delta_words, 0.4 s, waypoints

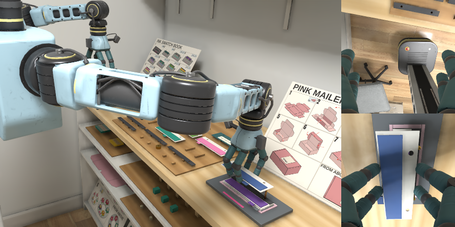R 214 454 752, -1 100 0, 85 0 53, 45, tips 19 -30 131, 19 30 131, -19 30 131, -19 -30 131. L -261 301 1207, 0 100 0, 66 0 -75, 112, tips 19 66 131, 19 -66 131, -19 -66 131, -19 66 131. Base. Camera 538, 1 36 93, 100 -4 0

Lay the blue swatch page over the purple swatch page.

R right 1 down 16 near 3 tipaway 0 close 15t500502499i500496499m500496499r500504499 L right 0 tipaway 0 B500500500
